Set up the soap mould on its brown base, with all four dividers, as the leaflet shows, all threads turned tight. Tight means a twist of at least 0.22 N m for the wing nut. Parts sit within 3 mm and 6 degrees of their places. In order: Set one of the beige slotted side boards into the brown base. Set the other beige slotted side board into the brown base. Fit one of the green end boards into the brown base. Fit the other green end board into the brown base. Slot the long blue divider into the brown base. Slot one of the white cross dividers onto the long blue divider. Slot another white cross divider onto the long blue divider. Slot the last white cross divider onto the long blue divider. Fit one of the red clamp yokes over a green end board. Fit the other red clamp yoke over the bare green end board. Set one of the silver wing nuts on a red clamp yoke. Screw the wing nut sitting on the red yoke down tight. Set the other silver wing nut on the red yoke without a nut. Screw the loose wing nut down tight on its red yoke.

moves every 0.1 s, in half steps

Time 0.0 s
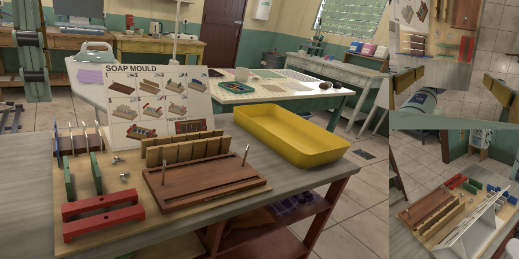C527 R430540359500600500546500411176e338381361

R500500500500500500493
R509506509
R521516523500500500478
R542530545
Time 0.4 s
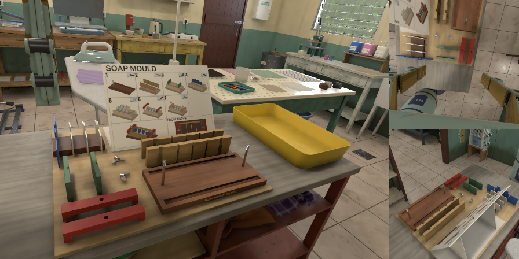C527 R433542363500600500546500411161e340382362

R561540565500500500469
R573550579
R580556586502500498476
R580556588
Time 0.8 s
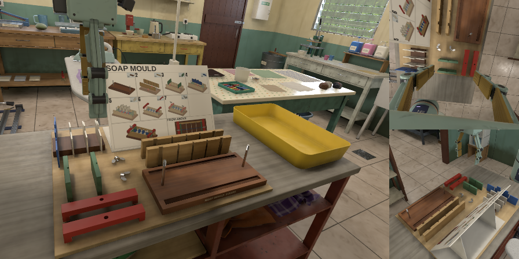C527 R449553380499600499546500411121e358390369

R580556588502498498476
R580556586
R582556586503500496476
R582556586
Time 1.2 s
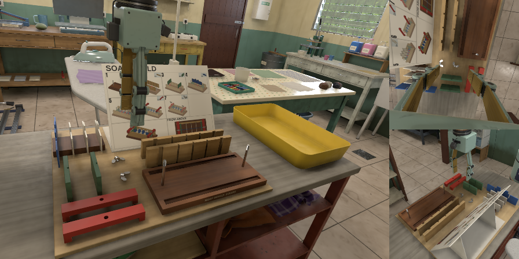C527 R466565398497600498546500411088e378402380

R580556588505498493475
R580556588
R580554586503500496475
R582556586
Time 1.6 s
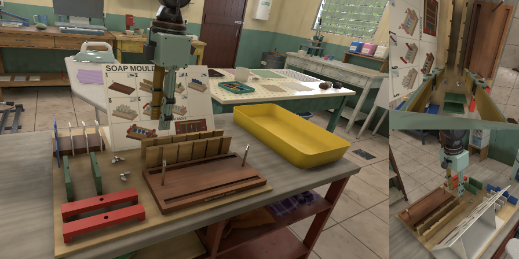C527 R481575415497600499546500411061e394417391

R582558586503500494478
R577554583
R573550577503498494490
R558540561
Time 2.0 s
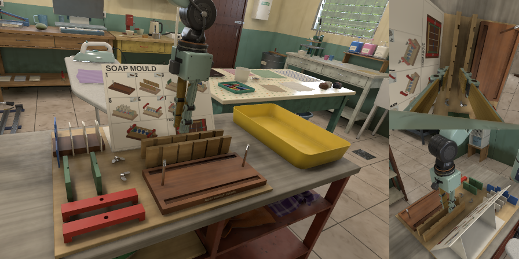C527 R498586432498600498547500412034e408434403

R538526541
R519510520
hold
hold
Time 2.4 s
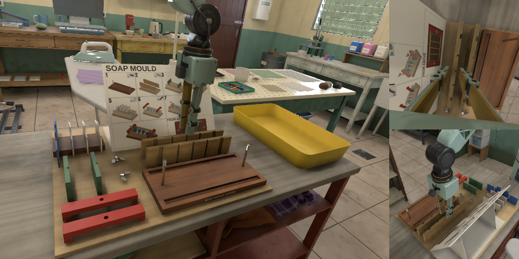C527 R503590438499600499547500412034e411439406

hold
R502502500
R500520500
R498538498
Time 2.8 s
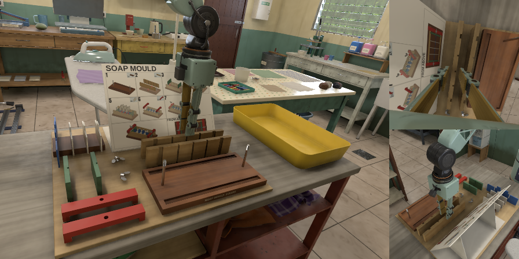C527 R503591438500600500547500412034e411439406

R498546498
R500540500
R500522500
R500508500
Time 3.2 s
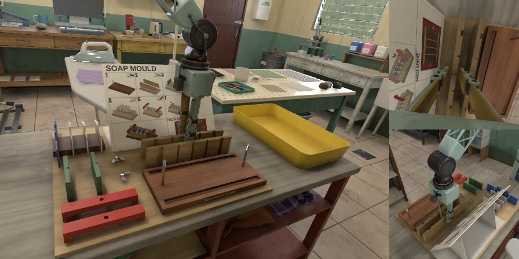C527 R503600438500600500547500412034e414443407

hold
R500500500502502500475
hold
R500500500500500500500
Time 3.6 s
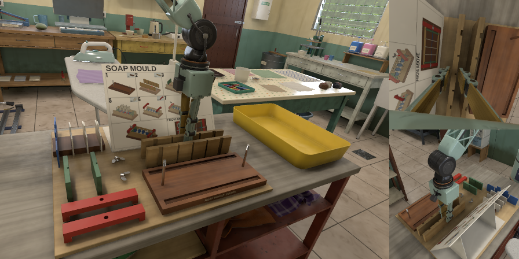C527 R502600438500600501546500411021e414443406

hold
hold
hold
hold
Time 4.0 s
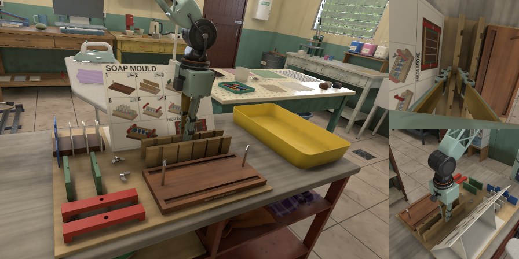C527 R502600438500600500546500411015e414443406

hold
hold
hold
hold
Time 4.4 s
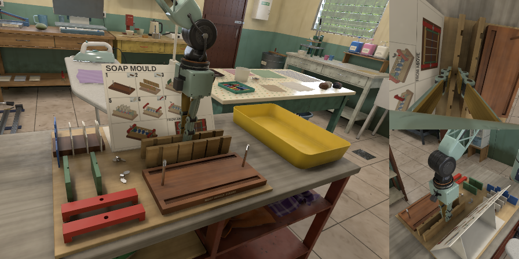C527 R502600438500600500546500411015e414443406

R500472500
R500440498
R498404486500502500500
R498394472500510500500
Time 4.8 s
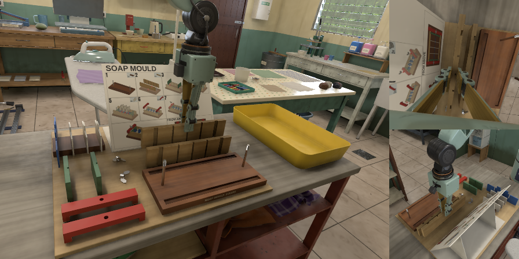C527 R502586436501600500545500411015e410437404

R496414456500536502500
R495446446500564502500
R497476444500578502500
R497484448498578502500
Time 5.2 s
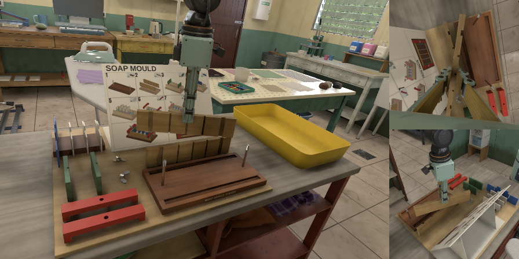C527 R501575425501600501499501400015e405428397

R502488451498578502500
R506492455498578502500
R510490456498578500500
R513492460500576500500
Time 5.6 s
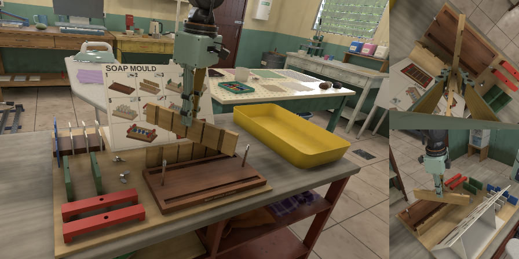C527 R503573415500600500443500418015e405427392

R515492464500576500500
R517492463498578500500
R520492465498578500500
R522492467500576500500
